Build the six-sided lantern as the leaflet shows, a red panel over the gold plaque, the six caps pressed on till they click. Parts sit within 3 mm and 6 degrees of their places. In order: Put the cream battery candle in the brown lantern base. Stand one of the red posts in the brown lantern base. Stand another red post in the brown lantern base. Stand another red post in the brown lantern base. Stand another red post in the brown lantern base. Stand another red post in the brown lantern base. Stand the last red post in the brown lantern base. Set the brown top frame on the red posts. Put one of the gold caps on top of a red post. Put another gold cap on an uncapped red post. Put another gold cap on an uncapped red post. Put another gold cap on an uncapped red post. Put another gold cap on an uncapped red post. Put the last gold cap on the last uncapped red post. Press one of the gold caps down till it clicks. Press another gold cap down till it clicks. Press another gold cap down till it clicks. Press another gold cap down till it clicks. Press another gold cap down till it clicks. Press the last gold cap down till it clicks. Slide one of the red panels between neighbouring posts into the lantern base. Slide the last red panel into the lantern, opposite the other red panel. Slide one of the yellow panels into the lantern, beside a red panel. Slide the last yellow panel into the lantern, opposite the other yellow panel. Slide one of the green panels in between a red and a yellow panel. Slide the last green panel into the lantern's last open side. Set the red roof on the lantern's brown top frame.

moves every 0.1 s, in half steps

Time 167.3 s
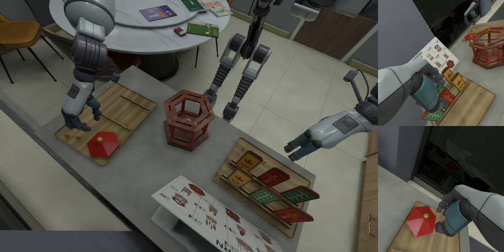C558 R419644338500600500443500418029t521533654i534582655m509582654e429548469 L597613306500600500586500550040t522472653i534412655m509412654e725551362

R399558491500502500500
R407566494
R422564491
R440562496
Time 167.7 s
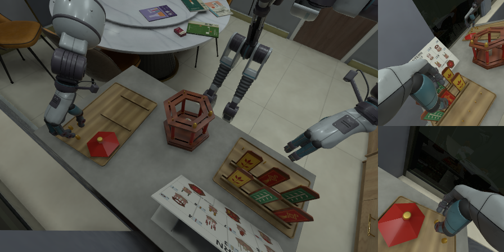C558 R401657336501600501442501419029t521533654i534582655m509582654e431555464 L597613306500600500586500550040t522472653i534412655m509412654e725551362

R465550496e507528479
R480532497e505514485
R492514497
hold
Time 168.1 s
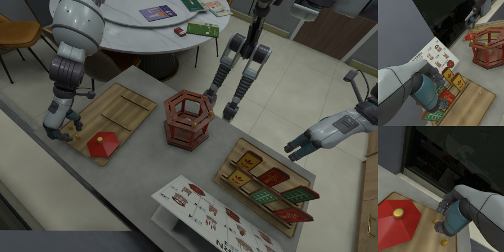C558 R397662336500600500442500419029t521533654i534582655m509582654e432559460 L597613306500600500587500550040t522472653i534412655m509412654e725551362

hold
hold
hold
R500508500t500505500i500495500m500497500
R502516501t500506500i500494500m500495500
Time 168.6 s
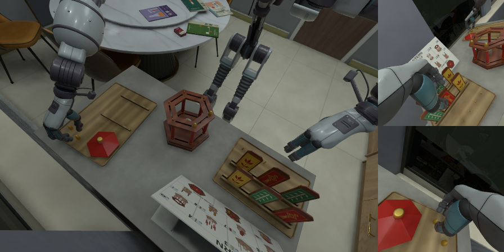C558 R397663336500600500442500419027t521534654i534582655m509582654e432560460 L597613306500600500587500550040t522472653i534412655m509412654e725551362

R502528501500498500500t500506500i500494500
R503534499t500506499i500493499m500495500
R500534500t500505500i500494500m500495500
R500524500t500505500i500494500
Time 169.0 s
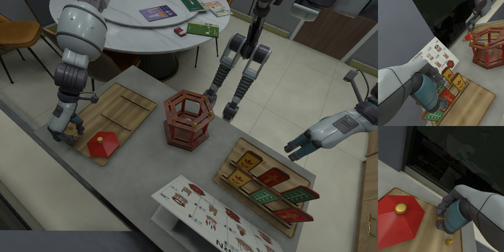C558 R398669336500600500443500418012t521542653i534573655m509576654e433564459 L597613306500600500586500550040t522472653i534412655m509412654e725551362

R498510499i500495500m500495500
Rt500505500i500494500m500495500
Rt500500499i500494500m500499500
R501502503t500504498i499499499m500500499
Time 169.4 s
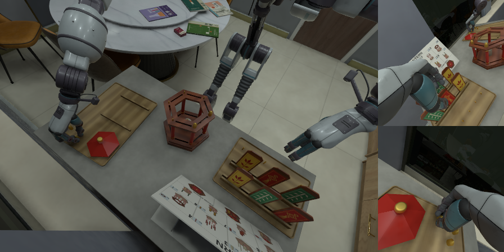C558 R397670336500600500443500418005t521544654i534567655m509572655e433564459 L597613306500600500587500550040t522472653i534412655m509412654e725551362

Rt501508497i499499498m500498498
Rt501507498m500498499
Rt501505499
R500494500t500503499
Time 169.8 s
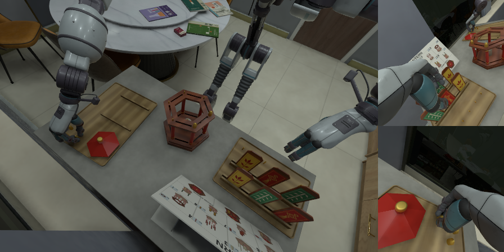C558 R398670336500600500443500418005t522546653i534568654m509573654e433564459 L597613306500600500587500550040t522472653i534412655m509412654e725551362

R500484500
R511470500
R534460499e493468513
R561452501
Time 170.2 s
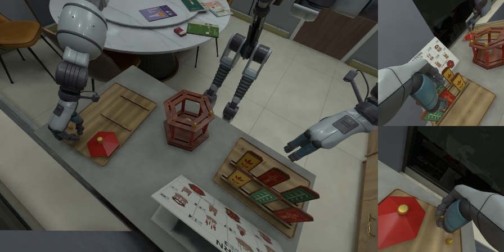C558 R400666336500600500442500418005t522545653i534568654m509573654e432561461 L597613306500600500587500550040t522472653i534412655m509412654e725551362

R583444500
R597444503t500504499
R602442500t500505499e495462515
R604442501t500506499i499498500m500497499e497462509
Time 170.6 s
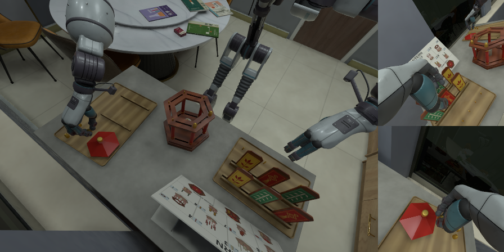C558 R418654336500600499442499418005t522545653i534568654m509573654e430554465 L597613306500600500587500550040t522472653i534412655m509412654e725551362

R604442501e499466504
R606448502i499497499m500496498e500472500
R606448502i499496499e502472494
R608448500e504472489
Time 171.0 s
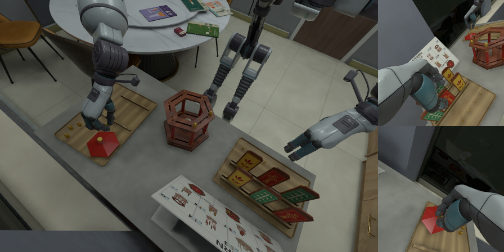C558 R436644337500600499442499418004t521546653i533568654m509573654e430548466 L597613306500600500587500550040t522472653i534412655m509412654e725550362

R610450501e505474480
R610452501e507474475
R608454500e510476472
R609450499e514474467
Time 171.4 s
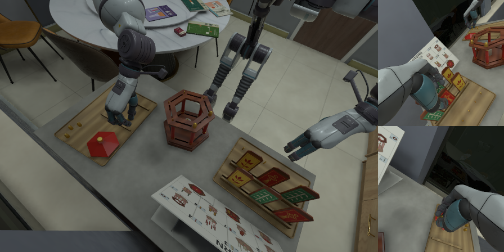C558 R460633338500600499443499418004t521546653i533568655m509572654e431543462 L597613306500600500587500550040t522472653i534412655m509412654e725551362

R611454499e517474459
R614466502e519480452
R613466500e520480450
R606470500500500500500e523482449
